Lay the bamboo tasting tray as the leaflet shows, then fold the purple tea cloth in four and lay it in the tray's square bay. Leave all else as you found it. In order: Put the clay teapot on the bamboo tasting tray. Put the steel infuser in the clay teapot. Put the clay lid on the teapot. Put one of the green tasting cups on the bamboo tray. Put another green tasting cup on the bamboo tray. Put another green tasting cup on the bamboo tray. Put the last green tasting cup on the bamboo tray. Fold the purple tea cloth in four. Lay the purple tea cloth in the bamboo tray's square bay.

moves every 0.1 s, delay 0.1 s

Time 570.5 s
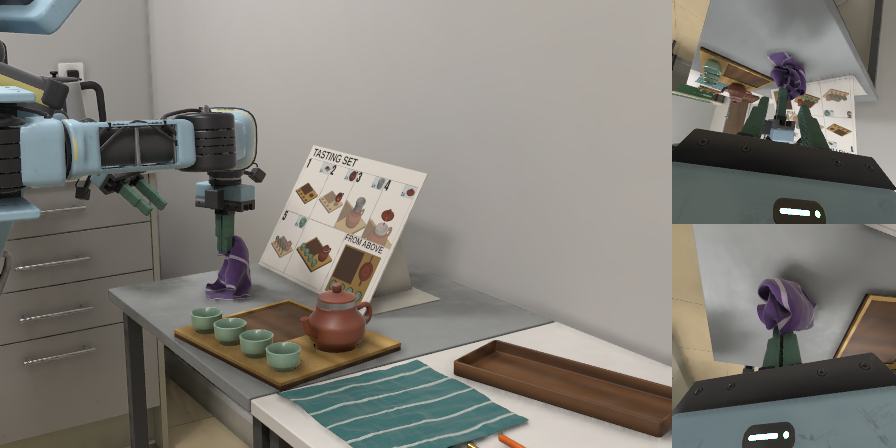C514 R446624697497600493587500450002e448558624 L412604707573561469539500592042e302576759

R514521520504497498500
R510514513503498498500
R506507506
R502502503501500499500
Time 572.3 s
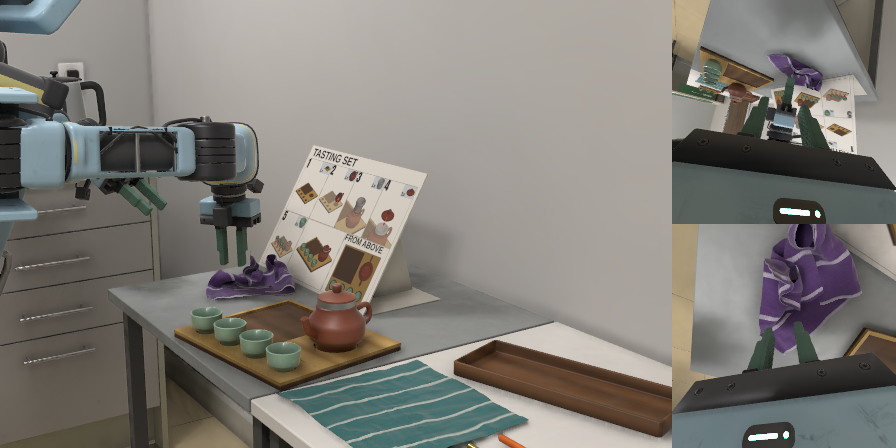C514 R448631697501600500596499471028e449561623 L412604707573561469539500592042e302576759

R485514472499467501500
R488512477499473500500e510499484
R492508484499481500500
R496503493499490501500
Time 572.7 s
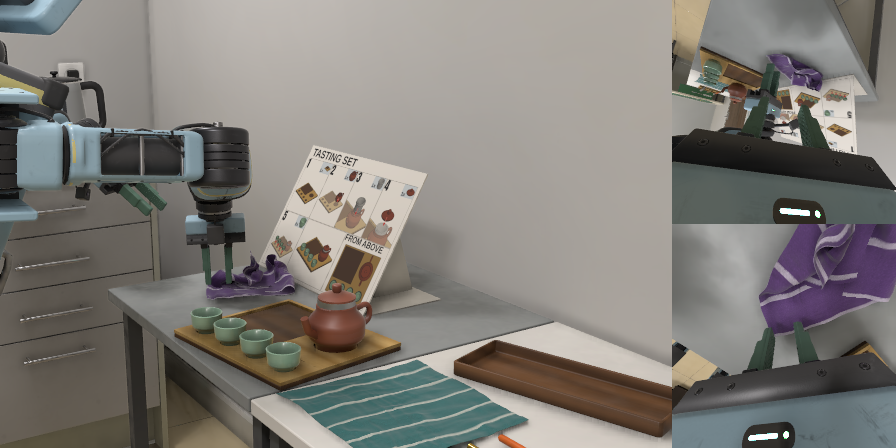C514 R442637686501600500599499514028e455562613 L412604707573561469539500592042e302576759

hold
R500500500500500500500
hold
hold
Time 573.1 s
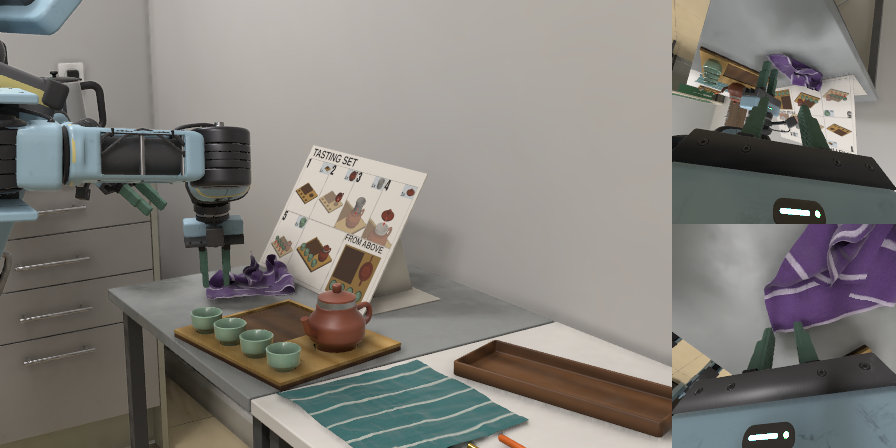C514 R442637685500600500598500520028e456561612 L412604707573561469539500592042e302576759

hold
hold
R499508500
R499516500
R499519500
